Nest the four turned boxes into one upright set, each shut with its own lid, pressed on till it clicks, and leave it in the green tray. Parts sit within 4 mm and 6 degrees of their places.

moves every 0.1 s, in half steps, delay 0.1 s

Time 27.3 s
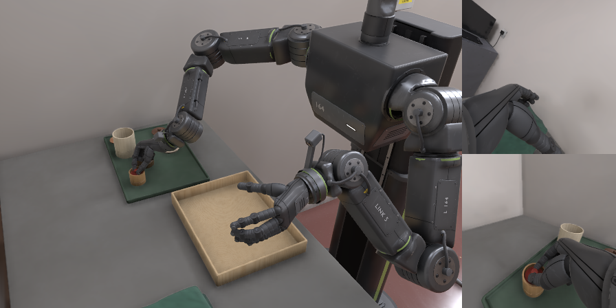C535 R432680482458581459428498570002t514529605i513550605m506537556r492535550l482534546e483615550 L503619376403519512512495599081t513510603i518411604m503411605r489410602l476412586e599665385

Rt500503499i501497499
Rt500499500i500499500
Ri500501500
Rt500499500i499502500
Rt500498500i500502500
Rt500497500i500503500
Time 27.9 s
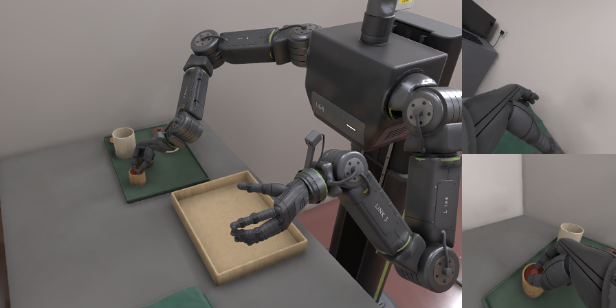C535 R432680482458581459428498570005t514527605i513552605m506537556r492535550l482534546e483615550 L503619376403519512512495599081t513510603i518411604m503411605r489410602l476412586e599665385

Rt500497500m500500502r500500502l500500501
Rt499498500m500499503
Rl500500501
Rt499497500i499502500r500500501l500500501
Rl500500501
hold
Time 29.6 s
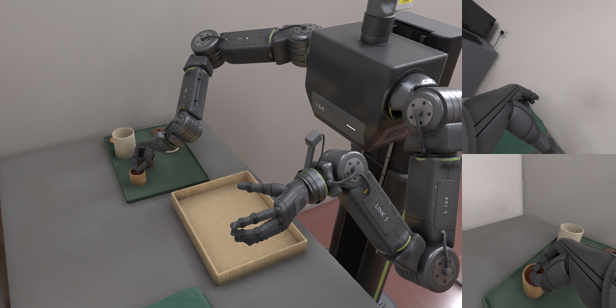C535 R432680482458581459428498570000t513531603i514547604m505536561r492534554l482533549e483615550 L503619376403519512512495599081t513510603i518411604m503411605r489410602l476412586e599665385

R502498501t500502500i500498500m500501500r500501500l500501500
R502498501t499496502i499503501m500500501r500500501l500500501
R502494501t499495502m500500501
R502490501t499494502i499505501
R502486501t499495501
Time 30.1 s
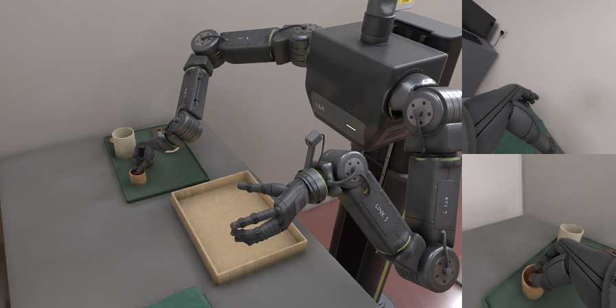C535 R432679482458581459428498570004t513527605i513551605m505537562r492534555l482533550e483615550 L503619376403519512512495599081t513510603i518411604m503411605r489410602l476412586e599665385

R502482501t499498500
R502484501t500501499
hold
hold
hold
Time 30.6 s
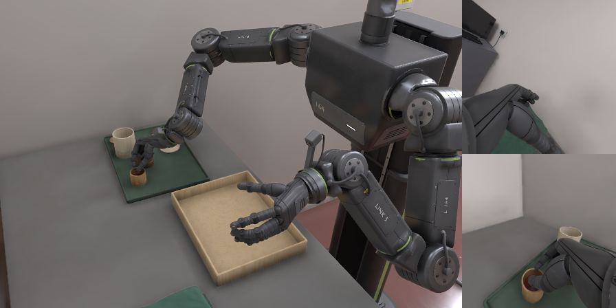C535 R432677482458581459428498570005t513526604i513552605m505537562r492534556l482533550e483614551 L503619376403519512512495599081t513510603i518411604m503411605r489410602l476412586e599665385

R500482506t500497500i500504500
R498464514
R492448539t500497500
R483440564499502502500
R477440589
R471442604499502502500
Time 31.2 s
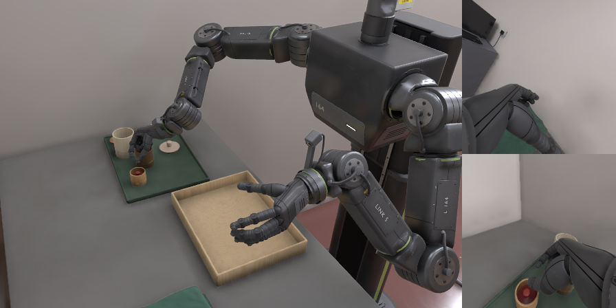C535 R430669489458581459428498570010t512523604i513555605m505537562r492534556l482533550e487610560 L503619376403519512512495599081t513510603i518411604m503411605r489410602l476412586e599665385

R466450613499502502500
R463458618499502504500
R460468620499502504500
R458478621499502504500
R456492619499502504500
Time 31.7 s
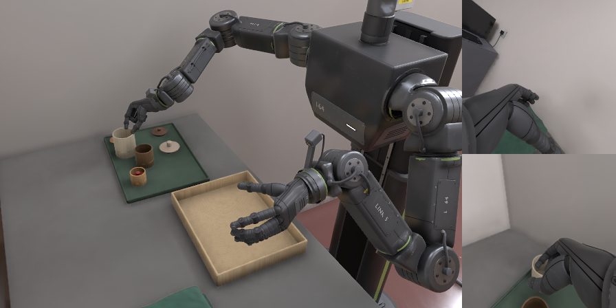C535 R422660512456580459429497571010t512523604i513555605m505537562r492534556l482533550e499605575 L503619376403519512512495599081t513510603i518411604m503411605r489410602l476412586e599665385

R452506618499504504500
R449526607
R449546592
R452566564499502502500
R459576539e470516473
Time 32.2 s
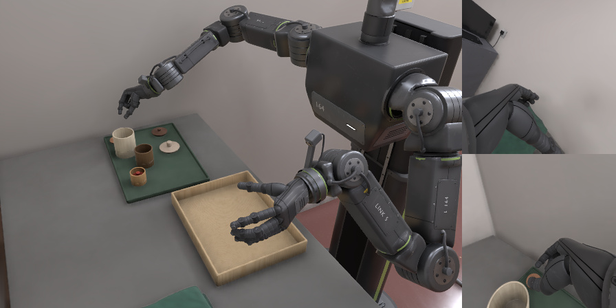C535 R411664534454579459431497572010t512523604i513555605m505537562r492534556l482533550e503605578 L503619376403519512512495599081t513510603i518411604m503411605r489410602l476412586e599665385

R469574515e462518465
R479562501501502502500
R489546495
R495530495
R499516496
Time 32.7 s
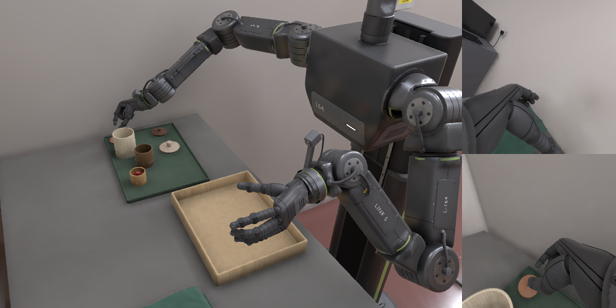C535 R405678537453579460431496572010t512523604i513555605m505537562r492534556l482533550e497608573 L503619376403519512512495599081t513510603i518411604m503411605r489410602l476412586e599665385

hold
hold
hold
hold
R499504496
R498512493
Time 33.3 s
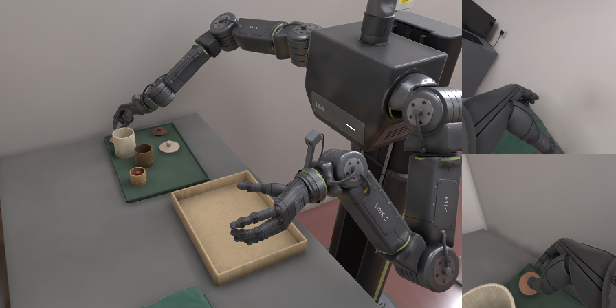C535 R405680537453579460431496573010t512523604i513555605m505537562r492534556l482533550e497609572 L503619376403519512512495599081t513510603i518411604m503411605r489410602l476412586e599665385

R496520491
R496524491
R496522491
R498520493
R499514496
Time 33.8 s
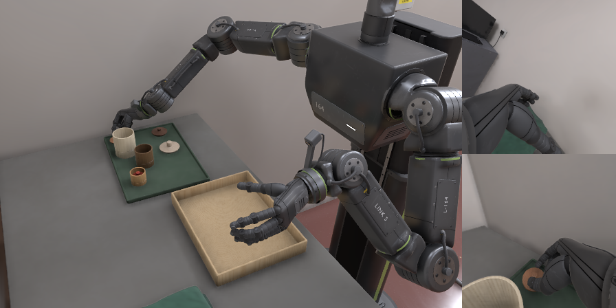C535 R403684535453579460431496573010t512523604i513555605m505537562r492534556l482533550e494611569 L503619376403519512512495599081t513510603i518411604m503411605r489410602l476412586e599665385

R501510496
R501504498
hold
hold
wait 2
Rt500505500i500496500
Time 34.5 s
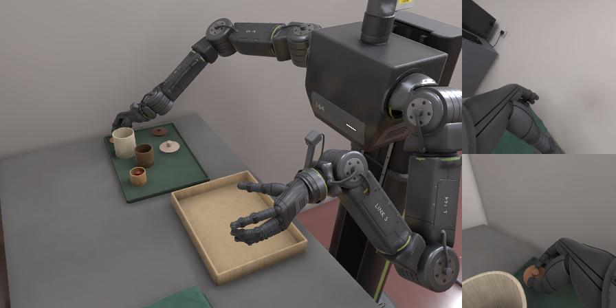C535 R403686535453579460431496573010t513523604i513555605m505537562r492534556l482533550e494612568 L503619376403519512512495599081t513510603i518411604m503411605r489410602l476412586e599665385

hold
R502500501i500495500
Rt500504500i499500500
Rt499504500i500501500
Rt499502500
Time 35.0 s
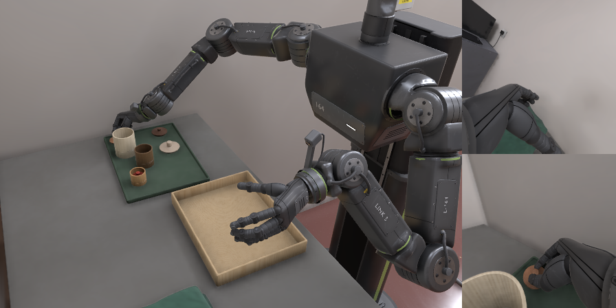C535 R403686535453579460431496573003t514529605i513553606m505537562r492534556l482533550e494612568 L503619376403519512512495599081t513510603i518411604m503411605r489410602l476412586e599665385

Rt499503499i501494499
Rt500506498i502489497m500500497r500500498l500500498
Rt500509497i502488496l501500498
Rt500506498i501493498m500500497r500500497l501500498
Rt499502499i500496499m500500497l501500498
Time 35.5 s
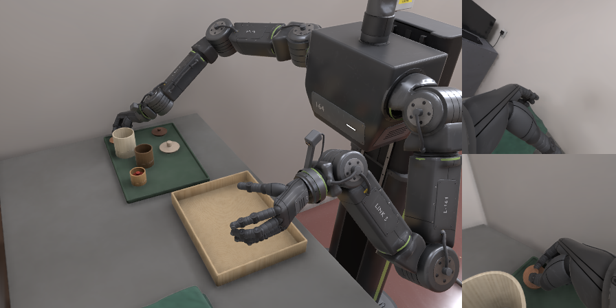C535 R403686535453579460431496573001t514529604i514551605m505537559r492534553l483533548e494612568 L503619376403519512512495599081t513510603i518411604m503411605r489410602l476412586e599665385

Rt499503499r500500498l500500498
Rm500500498r500501498
Rl500501499
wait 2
R502480499
R502460499
R502428499
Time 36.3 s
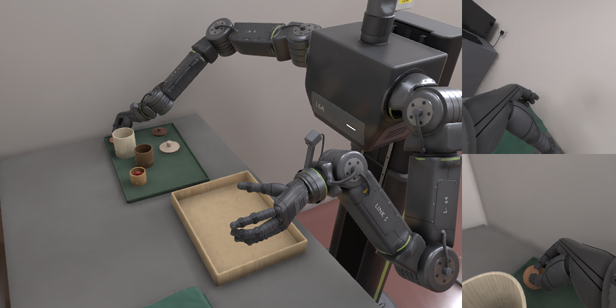C535 R403682535453579460431496573002t513529604i513551605m506537557r492535551l482534546e494611569 L503619376403519512512495599081t513510603i518411604m503411605r489410602l476412586e599665385

R503404497
R507388489t501504499
R514384477500498500500
R527396451t502506498i501495498
R542414428500496500500i501494498m500500499r500501499l500500499
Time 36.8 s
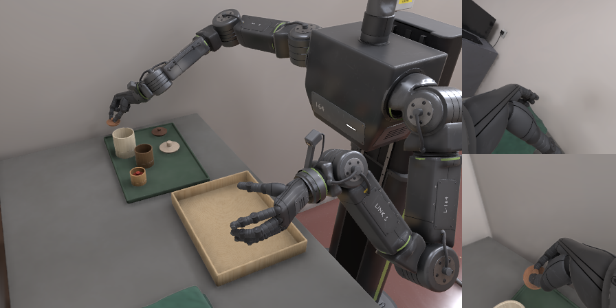C535 R405663532453579460431496572002t513529604i513550605m506537557r492535551l482534546e499605575 L503619376403519512512495599081t513510603i518411604m503411605r489410602l476412586e599665385

R552438406t501508498i501493498m500501498r500501498
R559460394500496500500t501508497i501492497m500500498l500500498e480494482
R561480388500496500500t501509497i501491497m500500498r500500498e470494472
R563496386500496500500m500500498r500501498
R563512384500496500500l500501499
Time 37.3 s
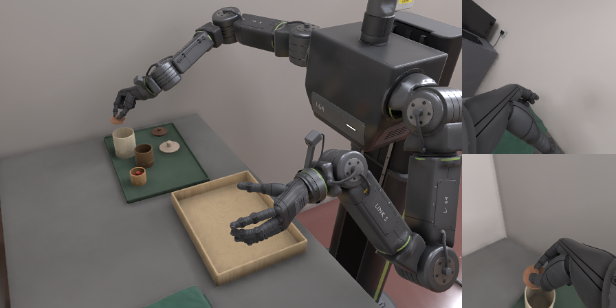C535 R416655511454579459430496571002t514529604i513550605m506537554r492536548l482534544e496604572 L503619376403519512512495599081t513510603i518411604m503411605r489410602l476412586e599665385

R563522386500494500500
R562534390t501506498i501494498
R558544395498496499500t500503499i500497499m500500501r500499501
R553554408m500500502r500499502l500499501e459526435
R545558423498498499500m500500503l501499502e465528437
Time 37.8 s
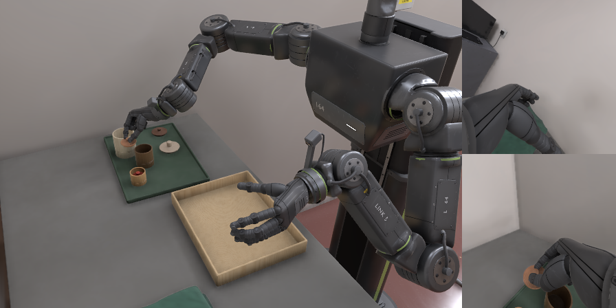C535 R428662489455579458428496569002t514529604i513551605m506537554r492535548l482535543e487608560 L503619376403519512511495599081t513510603i518411604m503411605r489410602l476412586e599665385

R533558447500498500500e474528448
R521554466e483526461
R510544484
R506530493
R503516497r500499501l500500501
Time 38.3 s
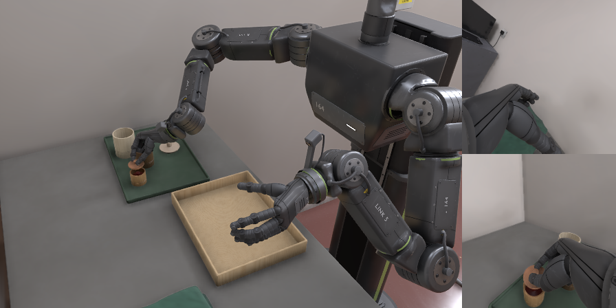C535 R432673481456579457427496568002t514529604i513551605m506537556r492535550l482534545e483613552 L503619376403519512512495599081t513510603i518411604m503411605r489410602l476412586e599665385

hold
R502500501
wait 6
R499504502
R499510502
R500512500
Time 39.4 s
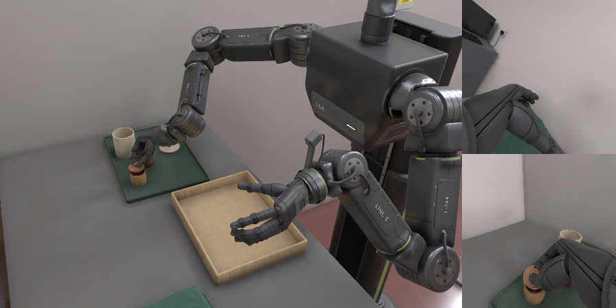C535 R432674481456579457427496568002t514529604i513551605m506537556r492534550l482534546e483614552 L503619376403519512512495599081t513510603i518411604m503411605r489410602l476412586e599665385

R502510501
R502510501
R502510501
R502512501
R502512501
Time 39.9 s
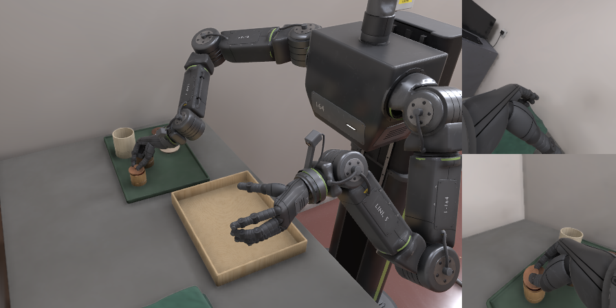C535 R432676481456579457427496568003t514529604i513551605m506537556r492534550l482534546e483615551 L503619376403519512512495599081t513510603i518411604m503411605r489410602l476412586e599665385

R502518501t501505499i501496499
R502522501500500500500t501507498i500495499r499501499l500500499
R500524500t501509497m500500499
R500520500i501493499m500500498r500501498l500501498
R500520500t499508498i501492498m500500498
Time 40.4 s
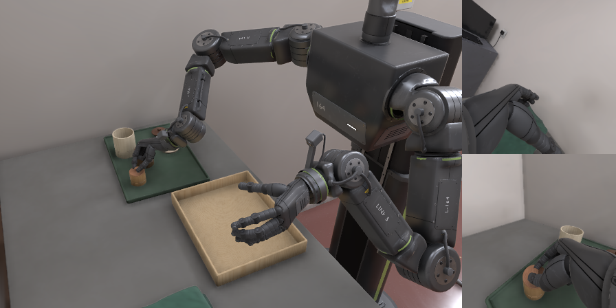C535 R432678481455578457427495568002t516529604i513550605m506537556r491535550l482534545e483616551 L503619376403519512512495599081t513510603i518411604m503411605r489410602l476412586e599665385

R500518500t498509497i501491497m500500498r500501498
R500508500l500500499
R500498500
R500488500
R502480501e498486501
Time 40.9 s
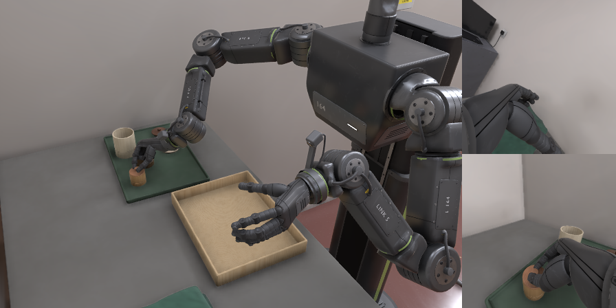C535 R432678481455578457427496568002t515529604i513549605m506537553r492536547l482535543e483616551 L503619376403519512512495599081t513510603i518411604m503411605r489410602l476412586e599665385

R502476501
R504476501t501506499i501494498
Rt501503499i501497499m500500501r500500501l501500501
R502490501m500500502r500499502
Rt501504499l500500502
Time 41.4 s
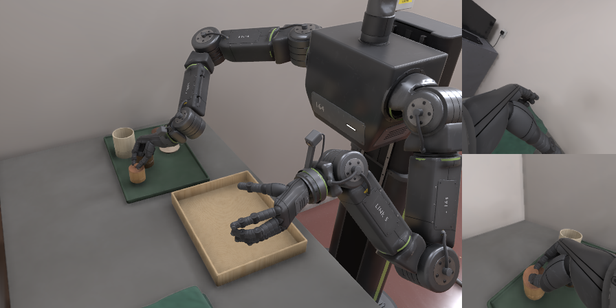C535 R432675481455579457427496568003t514528604i514550605m506537554r492536548l482535544e483614552 L503619376403519512512495599081t513510603i518411604m503411605r489410602l476412586e599665385

Ri500496499m500500502
hold
hold
hold
hold
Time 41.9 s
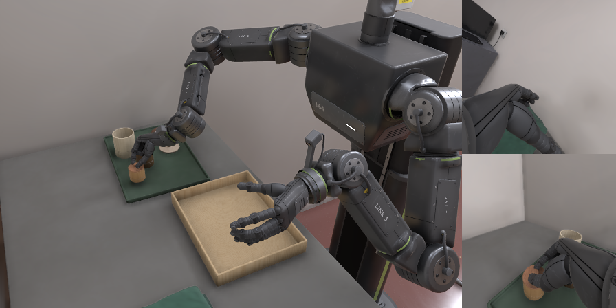C535 R432674481455579457427496568003t514528604i513550605m506537556r492535549l482535545e483613552 L503619376403519512512495599081t513510603i518411604m503411605r489410602l476412586e599665385

R502480501
R502458501500498500500
R501434513500490500500
R503424528500480500500
R501426552500468500500
R502440571500460500500
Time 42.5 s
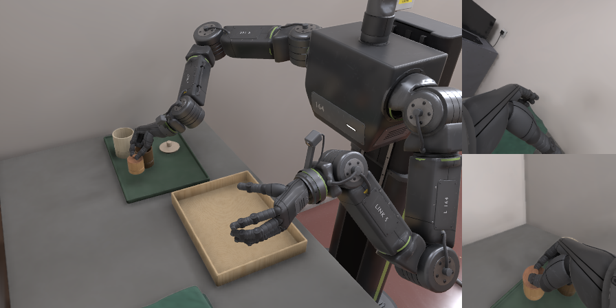C535 R432664484458579455423496563003t514528604i513550605m506537556r492535549l482535545e487608560 L503619376403519512512495599081t513510603i518411604m503411605r489410602l476412586e599665385

R502456585500456500500t501504499r500500501l501499501
R503472590500458500500t502505499i501494499l501499500
R505490582500464500500t502507498i501493498r500500499
R505504567500472500500t501505498i501495498m500500499l500501499
R503516544t500504499i500497499
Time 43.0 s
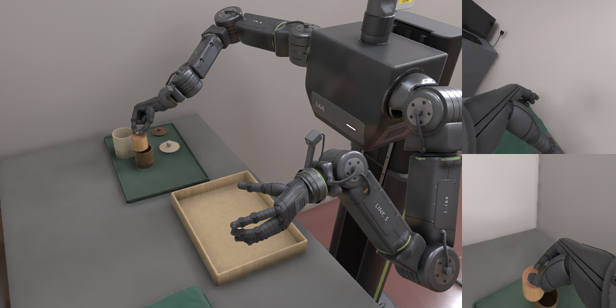C535 R432657500473579445408496539002t516528604i513550605m506537556r492535550l482534545e503603579 L503619376403519512512495599081t513510603i518411604m503411605r489410602l476412586e599665385

R502518523500492500500m499500500r500500501
R502514507l500499501
Rm500500501
hold
hold
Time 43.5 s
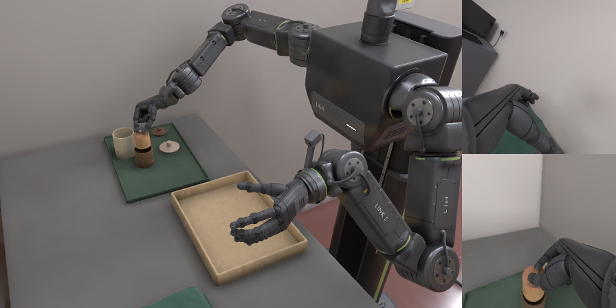C535 R433660504476579444406496534003t515529604i513550605m506537556r492535550l482534546e505603580 L503619376403519512512495599081t513510603i518411604m503411605r489410602l476412586e599665385

hold
R502504499503500505500
R502510499504500509500
R502516499504500509500
R502520499
R502532499
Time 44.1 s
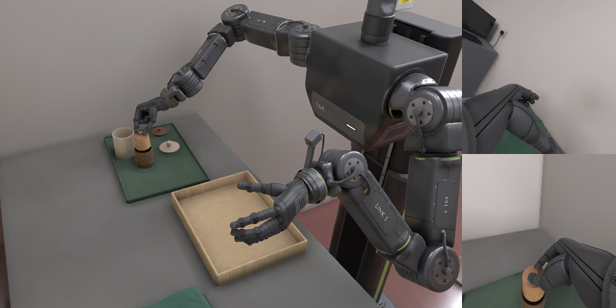C535 R432662504473579445406492534003t515529604i513550605m506537556r492535550l482534546e504604580 L503619376403519512512495599081t513510603i518411604m503411605r489410602l476412586e599665385

R502546501
R502558501
R502560501
R502548501
R502534501
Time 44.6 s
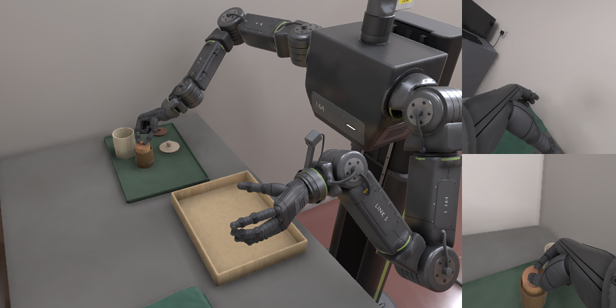C535 R432673504473579445406491534003t515529604i513550605m506537556r492535550l482534546e501607577 L503619376403519512512495599081t513510603i518411604m503411605r489410602l476412586e599665385

R502518501
R502508501
hold
hold
hold
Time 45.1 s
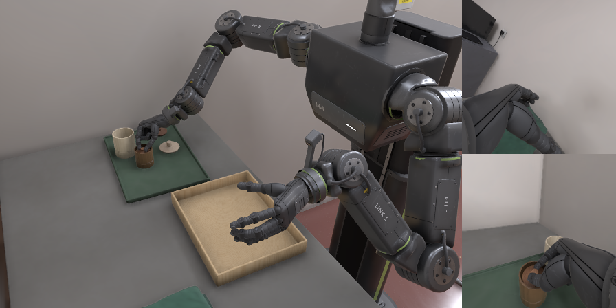C535 R432676504473579445406491534003t515529604i513550605m506537556r492535550l482534546e501608576 L503619376403519512512495599081t513510603i518411604m503411605r489410602l476412586e599665385

Rt500502500
Rt500501500i500499500
Rt500499500i500501500
Ri500502500
Rt500498500i500502500
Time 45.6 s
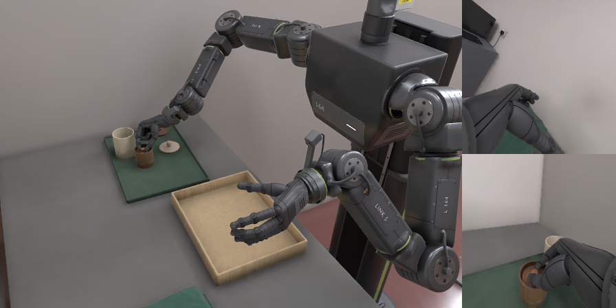C535 R432676504473579445406491534005t515527604i513552606m506537556r492535550l482534546e501608576 L503619376403519512512495599081t513510603i518411604m503411605r489410602l476412586e599665385

Rt500498500i499502500
Ri500502500
Rt499499500m500499503r500500502l500500501
Rt498499500i500501500m500499504l500499503
R502494499m500500504r500500503l501499503
R502488499
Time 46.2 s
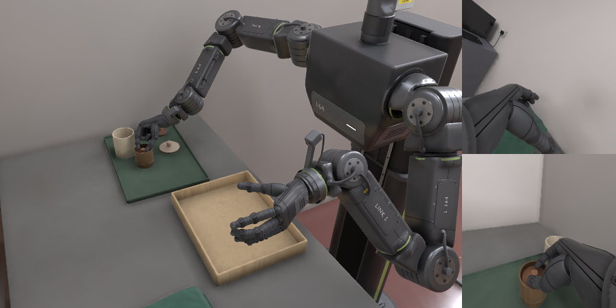C535 R432676504473579445406491534008t514525604i513554606m506536560r492535552l482533548e501608576 L503619376403519512512495599081t513510603i518411604m503411605r489410602l476412586e599665385

R502480499m499500502r500500502l501500501
R502472501l500500501
R502470501m500500501
R502472499r500499501
R502482499
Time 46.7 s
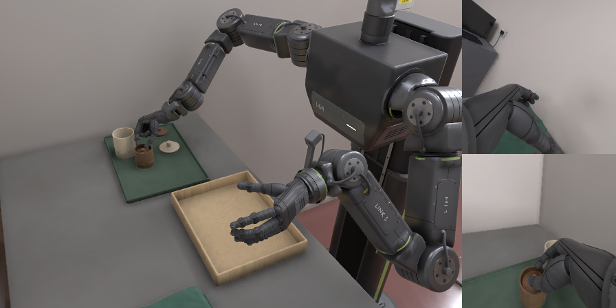C535 R432672504473579445406491534008t513525604i513554606m505537562r492535555l482532550e502606577 L503619376403519512512495599081t513510603i518411604m503411605r489410602l476412586e599665385

R502490499
hold
hold
hold
R505484514500502500500t499498500i500501500
R508474531
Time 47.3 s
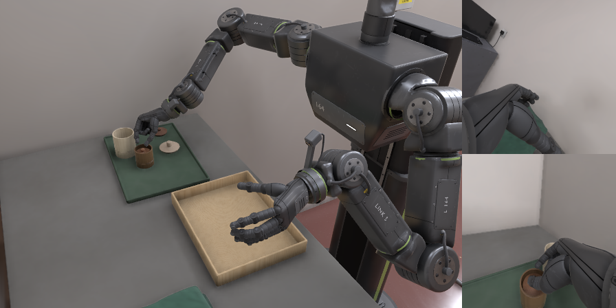C535 R432670504473579445406491534009t513524605i513555606m505537562r492534555l482532550e503606578 L503619376403519512512495599081t513510603i518411604m503411605r489410602l476412586e599665385

R512470563498506499500
R517476591499508498500
R521488617499512498500e579478548
R522500630499512496500e583482547 Le497502497
R523514634499514496500e579484539
